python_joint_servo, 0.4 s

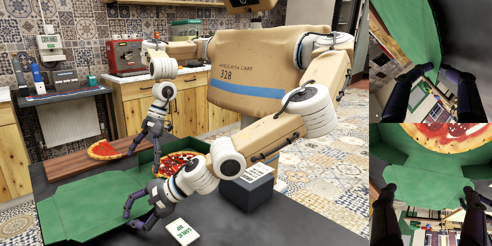R joints 93 -2 -102 76 -71 -21 69, 503 -46 90, 45 2 -89, -13 99 -4, 126, tips 0 -75 146, 0 74 147. L joints 72 21 -104 56 -9 7 52, 628 103 36, 57 -59 -58, 1 70 -71, 0, tips 0 16 144, 0 -1 144. Torso joints 547. Base. Camera 784 592 465, -55 -76 -35, -80 60 -4
right.servo_j([1.628, -0.030, -1.786, 1.329, -1.244, -0.360, 1.212])
right.gripper.move(0.126)
right.move_thumb(0.000, -0.075, 0.146)
right.move_index(0.000, 0.074, 0.147)
left.servo_j([1.260, 0.372, -1.810, 0.973, -0.162, 0.114, 0.906])
left.gripper.move(0.000)
left.move_thumb(0.000, 0.016, 0.144)
left.move_index(0.000, -0.001, 0.144)
torso.move(0.547)
base.move(0.000, 0.000, 0.000)

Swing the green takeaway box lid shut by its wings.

right.servo_j([1.531, -0.093, -1.863, 1.324, -1.206, -0.499, 1.414])
right.move_thumb(0.000, -0.074, 0.146)
left.servo_j([1.266, 0.373, -1.812, 0.981, -0.170, 0.104, 0.907])
left.move_thumb(0.000, -0.004, 0.135)
left.move_index(0.000, 0.025, 0.127)
torso.move(0.546)
